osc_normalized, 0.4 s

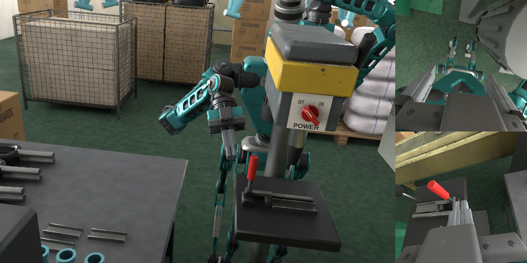R 608 -180 111, 76 22 -61, 11 -97 -21, 3. L 281 42 295, 0 0 -100, 0 -100 0, 94. Camera 1411 -221 525, -91 -6 -41, -10 99 8

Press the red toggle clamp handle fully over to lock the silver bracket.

[-0.407, -0.075, 0.084, 0.002, -0.003, -0.002, -0.20, 0.000, -0.001, 0.000, 0.000, 0.000, 0.000, -1.00]
